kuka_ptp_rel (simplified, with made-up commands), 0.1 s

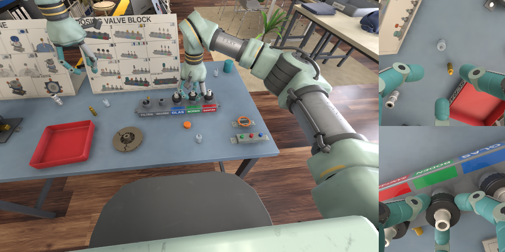R joints 86 16 -78 74 -141 124 154, 579 -71 69, 0 0 -100, 76 65 0, 32, tips 0 -22 146, 20 13 146, -22 13 145. L joints 115 28 -120 53 -98 109 -134, 627 299 187, 0 0 -100, -47 -88 0, 45, tips 0 31 147, 26 -16 146, -26 -15 147. Torso joints 301. Base. Head -6 52. Camera 102 -7 489, 61 -6 -79, -10 -99 0

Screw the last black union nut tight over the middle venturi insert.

R: PTP_REL {A1 0.56, A2 0.08, A3 -1.03, A4 0.00, A5 1.40, A6 -1.07, A7 -5.81}
R: GRIP(32.4)
R: SET_thumb({thumb_x 0.0, thumb_y -3.8, thumb_z 1.0})
R: SET_index({index_x 5.0, index_y 2.1, index_z 1.6})
R: SET_middle({middle_x -4.4, middle_y 2.5, middle_z 1.6})
L: GRIP(44.7)
